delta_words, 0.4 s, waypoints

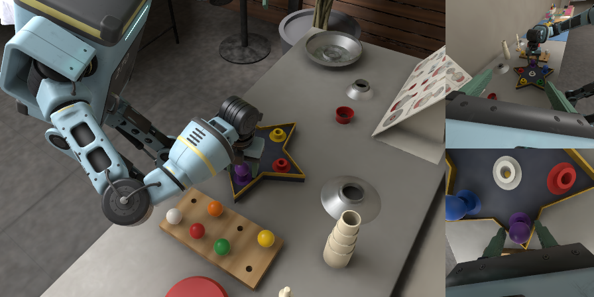R -6 778 584, 0 100 0, 95 0 -32, 60. L 141 509 984, -11 35 -93, -92 32 23, 110. Base. Camera 838, -6 76 65, 100 8 0

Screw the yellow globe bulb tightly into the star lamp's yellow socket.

R right 2 up 12 ccw 17 tipright 5 B500500500
